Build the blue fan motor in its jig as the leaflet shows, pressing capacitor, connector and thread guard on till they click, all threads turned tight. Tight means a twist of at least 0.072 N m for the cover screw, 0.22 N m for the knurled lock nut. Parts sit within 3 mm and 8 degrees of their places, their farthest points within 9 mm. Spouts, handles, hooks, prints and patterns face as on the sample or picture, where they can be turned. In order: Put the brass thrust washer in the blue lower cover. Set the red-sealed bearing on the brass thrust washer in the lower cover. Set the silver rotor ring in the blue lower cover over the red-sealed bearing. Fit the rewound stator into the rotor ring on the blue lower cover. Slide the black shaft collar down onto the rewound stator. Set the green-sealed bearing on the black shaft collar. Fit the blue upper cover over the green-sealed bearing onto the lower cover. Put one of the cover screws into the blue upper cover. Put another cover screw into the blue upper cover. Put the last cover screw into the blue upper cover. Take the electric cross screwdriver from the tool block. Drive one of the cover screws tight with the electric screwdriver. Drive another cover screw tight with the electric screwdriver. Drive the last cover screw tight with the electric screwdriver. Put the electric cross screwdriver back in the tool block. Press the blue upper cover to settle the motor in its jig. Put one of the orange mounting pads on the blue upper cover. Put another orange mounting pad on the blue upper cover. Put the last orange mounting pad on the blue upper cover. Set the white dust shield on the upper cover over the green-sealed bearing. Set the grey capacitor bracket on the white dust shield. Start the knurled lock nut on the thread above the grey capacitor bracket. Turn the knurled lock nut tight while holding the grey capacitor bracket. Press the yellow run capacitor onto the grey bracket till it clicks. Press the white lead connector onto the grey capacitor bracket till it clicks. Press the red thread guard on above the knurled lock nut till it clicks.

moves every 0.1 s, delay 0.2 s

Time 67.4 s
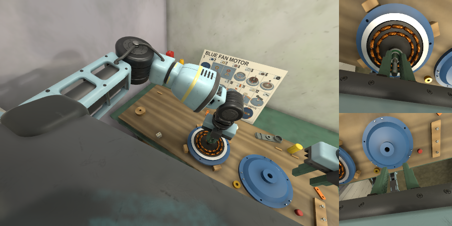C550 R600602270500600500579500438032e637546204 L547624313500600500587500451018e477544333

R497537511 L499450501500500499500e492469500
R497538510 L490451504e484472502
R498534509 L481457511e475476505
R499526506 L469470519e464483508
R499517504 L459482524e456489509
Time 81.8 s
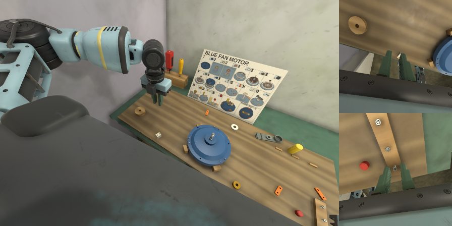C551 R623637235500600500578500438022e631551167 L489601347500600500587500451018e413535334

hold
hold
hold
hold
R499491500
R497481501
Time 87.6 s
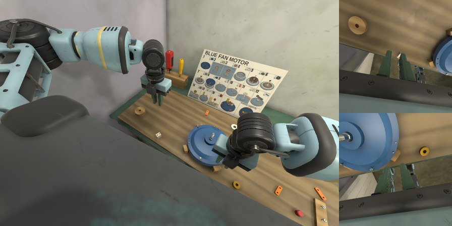C551 R552617285500600501582501443022e617556251 L489601347500600500587500451018e413535334

R549497477
R549499476
R548499477
R549501477
R548502477
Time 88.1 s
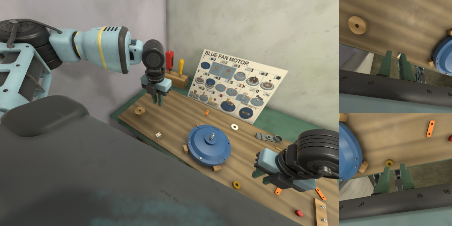C551 R579615271500600500582501443022e633552222 L489601347500600500587500451018e413535334

R549504477e504495448
R548505477e500495451
R548507477e497497455
R548510477
R547514478
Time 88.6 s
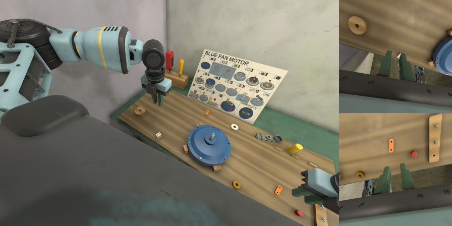C551 R609618257500600500582500443022e637550187 L489601348500600501587500451018e414535334

R544516479
R537521482
R529526486
R516524493
R505518498
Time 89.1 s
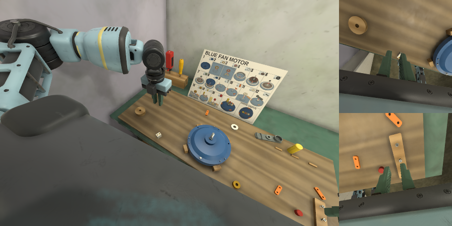C551 R630629246500600500582500443022e634551174 L489601347500600500587500451018e414535334

R500510500
hold
hold
hold
R497501501
R495503502
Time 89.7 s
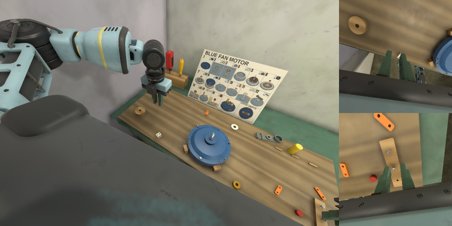C551 R632634245500600500582500443022e634552174 L489601347500600500587500451018e414535334

R497508502
R499512501
R500509500
hold
hold
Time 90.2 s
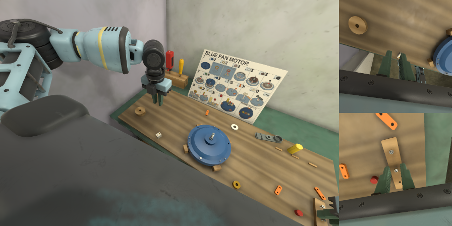C551 R630637246500600500582500443022e634552176 L489601347500600500587500451018e414535334

R500500500500500500478
hold
hold
hold
hold
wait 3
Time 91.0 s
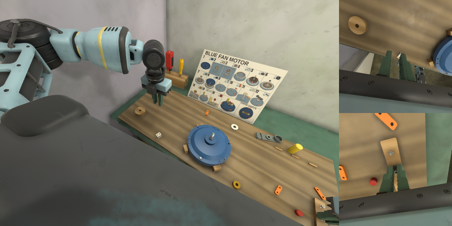C551 R631638246500600500582500443008e634553176 L489601347500600500587500451018e414535334

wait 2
R499489500
R497479502500502500500
R489473512500508500500
R478472524500513500500
R470476532499516500500e507497532
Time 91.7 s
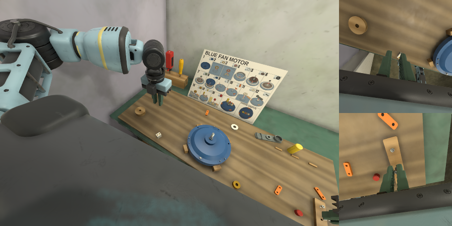C551 R629632247500600500580500440008e634552175 L489601347500600500587500451018e414535334

R466481536499517500500e507497541
R465485537500517500500e505498544
R462488538500517500500
R462490539501517500500
R463492539501518500500
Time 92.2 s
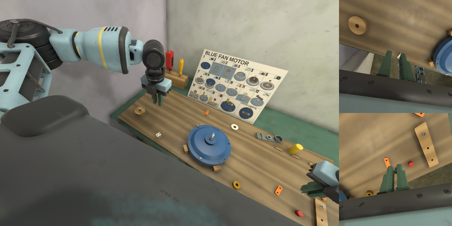C551 R610619268500600500556499417008e637550199 L489601347500600500587500451018e413535334

R463494539500518500500
R462495538500517500500
R463496538501517500500e484500550
R462498539501518500500e480499549
R462500539500518501500
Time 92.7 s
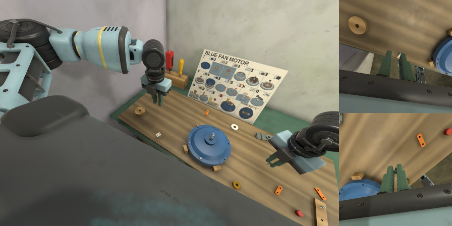C551 R592616287501600500529500404008e633552221 L489601347500600500587500451018e413535334

R463503538500517501500
R468509534500515500500
R472512529501513500500
R483515517501509500500
R494515506501504500500
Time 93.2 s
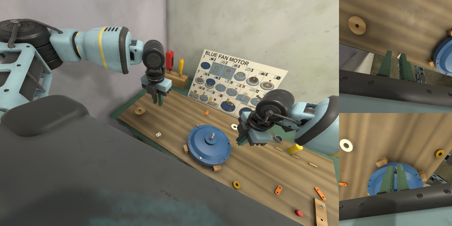C551 R573619308500600499497499400008e620554247 L489601347500600500587500451018e414535334

R500510501
R501503499500500500500
hold
R500500500
hold
hold
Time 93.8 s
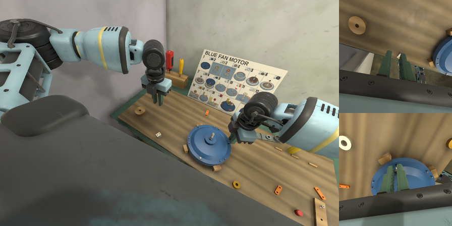C551 R570624311500600500491500400008e616557252 L489601347500600500587500451018e414535334

R501502499501500501500
R502504499503500501500
R501506499
R500507500
R500508500
R500508500
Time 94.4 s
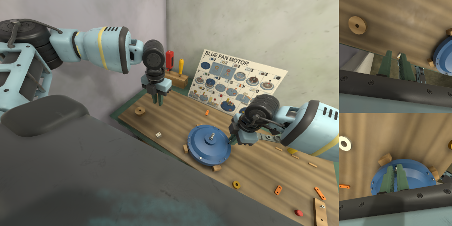C551 R570626311499600503491503400008e617559251 L489601347500600500587500451018e413535334

R500507500
R500506500
hold
hold
hold
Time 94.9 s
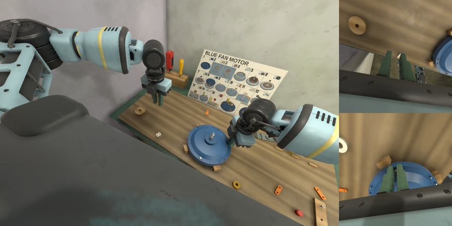C551 R570630311499600503491503400008e617561251 L489601347500600500587500451018e414535334

R500500501500500500510
R500500501500500500509
R500500500
hold
R500496500
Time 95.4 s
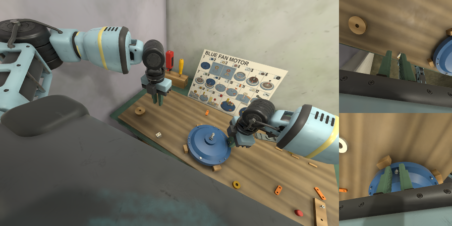C551 R570630311499600503491503400017e617561251 L489601347500600500587500451018e414535334

R500488500
R507483494500497500505
R518483485500490500500
R528486478500485500500
R534490473499483500500
R536494471499483500500e522490465
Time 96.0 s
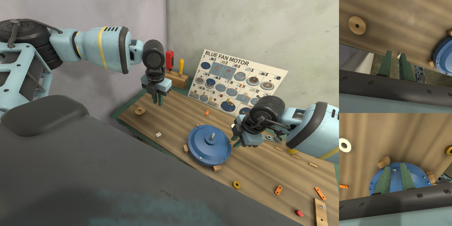C551 R576622306499600503502503400022e623556243 L489601347500600500587500451018e414535334

R536496471499482500500
R536498470499482500500
R537500470500482500500
R538501470500482499500
R537502470499482499500
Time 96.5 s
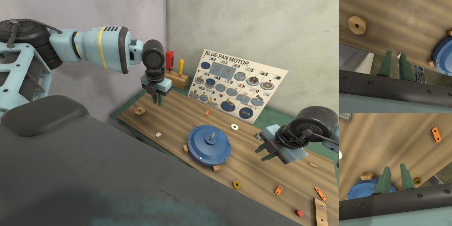C551 R595620290498600501535502406022e634552222 L489601347500600500587500451018e413535334

R537503471499482500500
R536504471500482500500
R536505470500482500500e503495462
R536506470499482499500
R537508471500481499500
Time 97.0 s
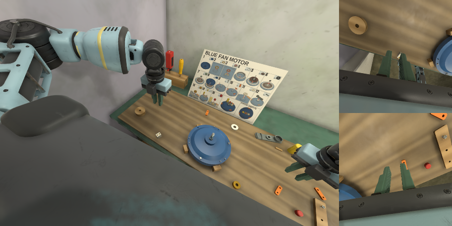C551 R615621273499600501564501423022e637551199 L489601347500600500587500451018e413535334

R535510472500482500500
R534513473500483500500
R529516476500484499500
R520518483500488499500
R509517493499493500500
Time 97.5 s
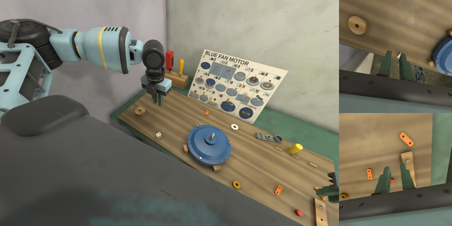C551 R634627257499600500586501449022e636551183 L489601347500600500587500451018e413535334

R503512499
R500506501500499500500
hold
hold
R497501500
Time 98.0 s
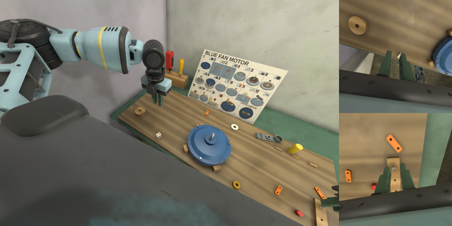C551 R638633254500600500591500458022e636552183 L489601347500600500587500451018e413535334

R495504500
R496509500
R498512500
R500509500
hold
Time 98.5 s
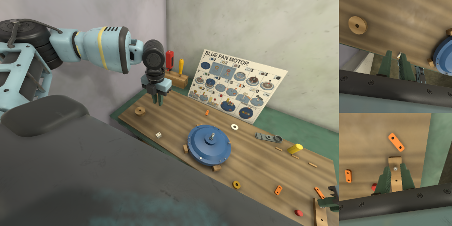C551 R636636254500600500591500458022e636554184 L489601347500600500587500451018e414535334

hold
R500500500500500499478
hold
R500500500500500500500
hold
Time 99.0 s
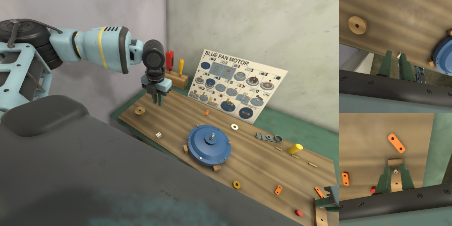C551 R636638254500600500591499458008e636554184 L489601347500600500587500451018e414535334

hold
hold
R499490501
R497480502500499500500
R487474510500496500500
R476473519500493500500e503492514
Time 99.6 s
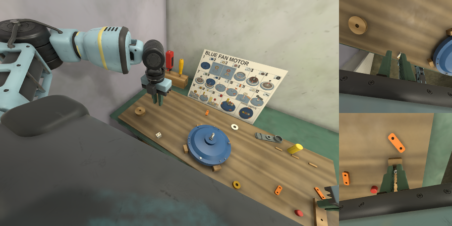C551 R636634255500600500591500458008e636553183 L489601347500600500587500451018e413535334

R468475526500491500500
R463478529500490500500
R461481530500491501500
R460484530500491501500
R460486531500490500500
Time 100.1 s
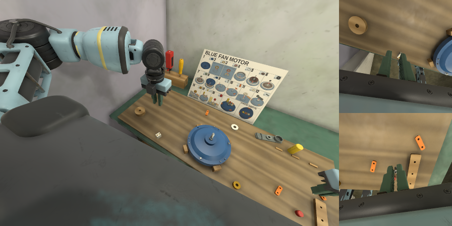C551 R623622265501600500595500470008e637550192 L489601347500600500587500451018e413535333

R460488531500490500500
R460489532500491500500e492495546
R460490532500491500500
R459490532500490500500
R459491531500490501500
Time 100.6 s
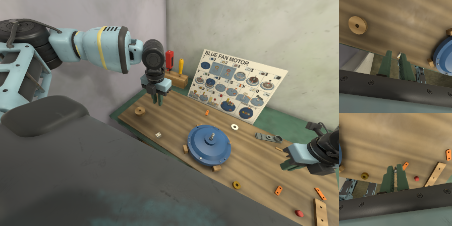C551 R601614282500600500599500487008e635549215 L489601347500600500587500451018e413535334

R459492531500491501500
R459494531500491500500
R459495531500490500500e473496542
R459496532501490500500
R459497533501491500500
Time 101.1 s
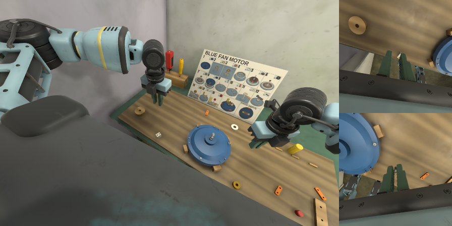C551 R576610302500600499600500508008e622547246 L489601347500600500587500451018e413535334

R459500531500491501500
R458501532501490501500
R459504531501490500500
R460509530500491500500
R462514529500491500500
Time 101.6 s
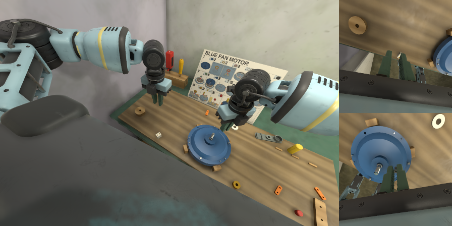C551 R556609319500600500597500524008e606548262 L489601347500600500587500451018e414535334

R470521524501491500500
R479527517501493500500
R490525509501496500500
R497518503501498500500
R500509500
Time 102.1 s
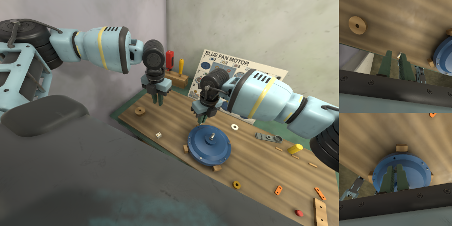C551 R538619333500600499592500540008e585554274 L489601347500600500587500451018e414535334

R500503499
hold
hold
R502503501
R503505501
R502507500
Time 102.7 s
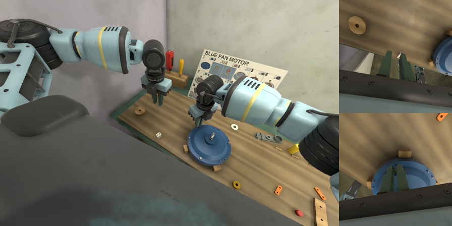C551 R537624334500600500591500542008e584557275 L489601347500600500587500451018e414535334

R501507500
R500508500
R500508500
R500508500
R500506500
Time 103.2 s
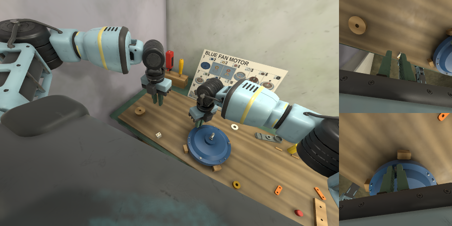C551 R538628334500600500591500542008e584559274 L489601347500600500587500451018e414535334

hold
hold
hold
R500500500500500500510
R500500500500500500509
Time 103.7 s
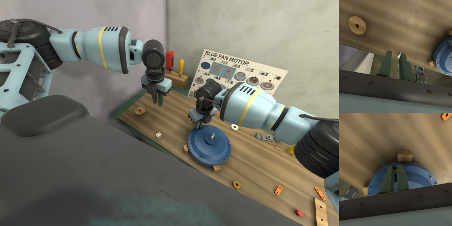C551 R538630334500600500591500542008e583560274 L489601347500600500587500451018e414535334

hold
hold
R500496500
R500488500
R502478499500501500500
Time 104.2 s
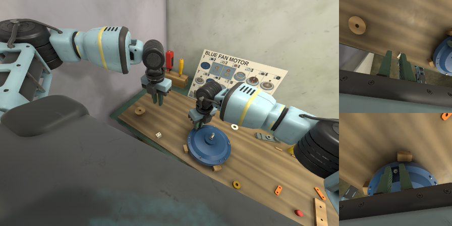C551 R538629334500600500591500542017e583560274 L489601347500600500587500451018e414535334

R506470496500504500500
R512465490500507500500
R520463484499508500500
R528467479499509500500
R534473474500509500500
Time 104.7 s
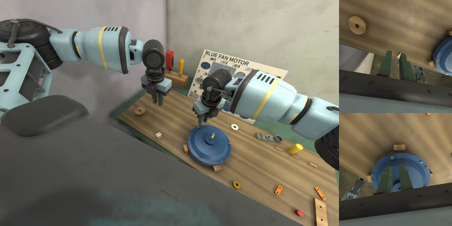C551 R543613330500600500594500534017e592551272 L489601347500600500587500451018e414535334

R537481471500509500500
R538487470499509500500e538489471
R539493470499509500500
R540499469500509500500
R539505470500508500500
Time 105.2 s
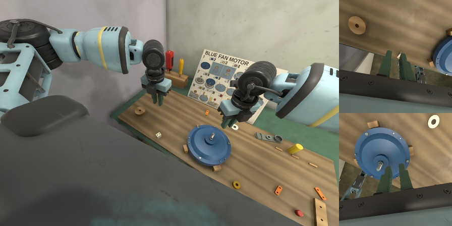C551 R561603315500600500598500518017e609545260 L489601347500600500587500451018e413535334

R535513473499508500500
R527519479499507500500
R515520488499505500500
R507515495500503500500
R502507499
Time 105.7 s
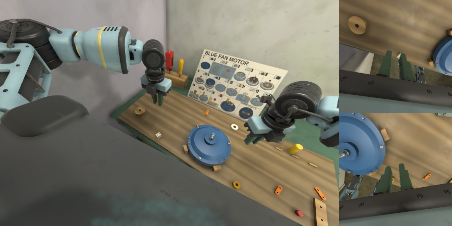C551 R579610301500600500600500503017e625548241 L489601347500600500587500451018e413535334

hold
hold
B501501497
B502504487
B504508473
B507512460
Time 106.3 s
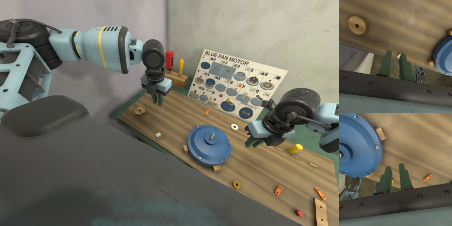C551 R579611300500600500600500502017e626549240 L489601347500600500587500451018e413535334

B509515449
B511518440
B512520432
B513521429
B513521428
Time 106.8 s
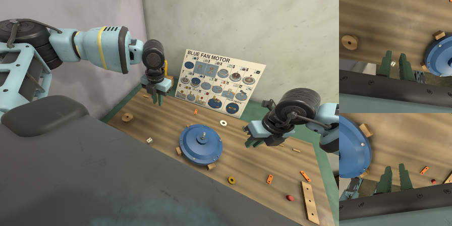C551 R579611300500600500600500502017e625549238 L489601347500600500587500451018e416535337

B513520429
B512519434
B511517442
B509514451
B506511463
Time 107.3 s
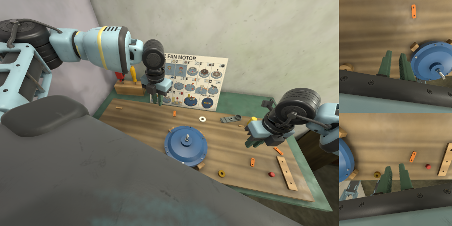C551 R579611300500600500600500502017e625549238 L489601347500600500587500451018e415535336

B504507476
B502503490
hold
hold
hold
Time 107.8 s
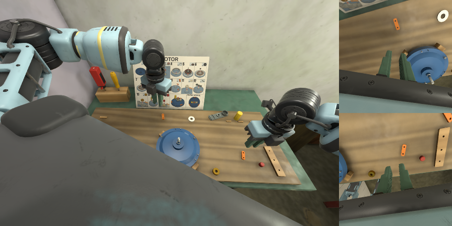C551 R579611300500600500600500502017e626549240 L489601347500600500587500451018e414535333

hold
hold
L495490505500499500540
L489481511500497500540
L480477521500495500540
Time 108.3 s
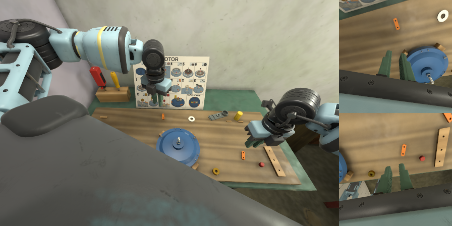C551 R579611300500600500600500502017e625549240 L488601347500600500587500451018e413535334

L471477529500494500527
L465479533500493500500
L462482534500493500500e482497490
L461485533500493500500e485496491
L460485532500493500500
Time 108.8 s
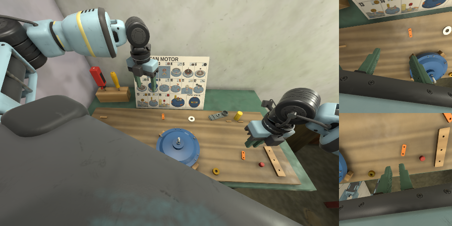C551 R579611300500600500600500502017e626549240 L472588364500600500592500462065e403533328

L459487531500493501500
L457488530500493501500
L456490529500493500500
L454491528500493500500
L453491526501493501500e494499496
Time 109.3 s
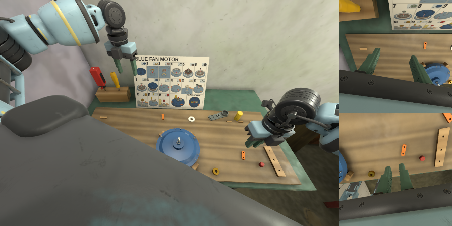C551 R579611300500600500600500502017e625549240 L451581379500600500596500473065e397533325

L453492524501493501500e496497497
L452493523500493500500e498498498
L452495521500494500500e500499500
L451498520500494500500e502500501
L452499519501493501500
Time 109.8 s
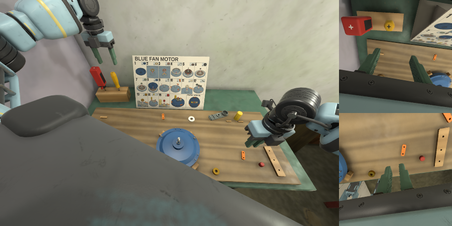C551 R579611300500600500600500502017e626549240 L425577393500600500599499487065e394533323

L456503515501494501500
L463509512500495501500
L478513507500497500500
L493514503500498500500
L499509501
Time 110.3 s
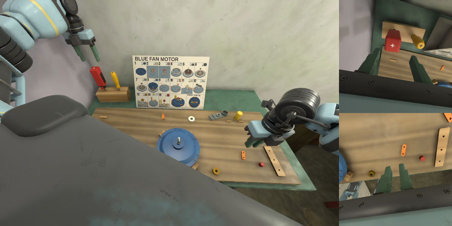C551 R579612300500600500600500502017e626549240 L401580402501600500600499497065e397534325

hold
hold
L500513500
L500527500500499500500
L499537499500497500500
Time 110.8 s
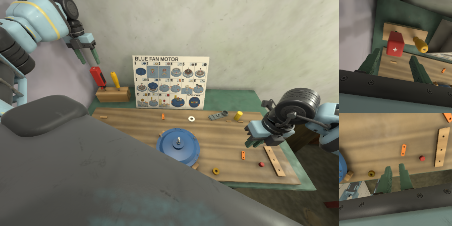C551 R579611300500600500600500502017e625549240 L401584402500600500600500498065e397536326

L499541499501497500500
L500538499501498500500e496510499
L500531499500498500500
L500523499
L500517500500499500500
